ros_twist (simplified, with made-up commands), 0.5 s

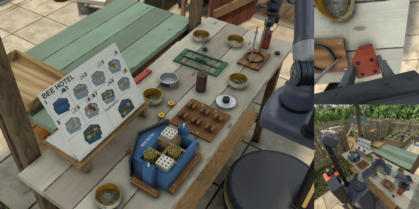R 389 -423 92, 0 0 -100, 23 -97 0, 51. Base. Camera -120 1369 1139, 43 -60 -67, -81 -58 0

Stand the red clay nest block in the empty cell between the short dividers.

twist: {linear: {x: 0.080, y: 0.020, z: 0.109}, angular: {x: 0.00, y: 0.00, z: -0.03}}
gripper: {position: 0.045}
cmd_vel: {linear: {x: 0.000, y: 0.000}, angular: {z: 0.000}}
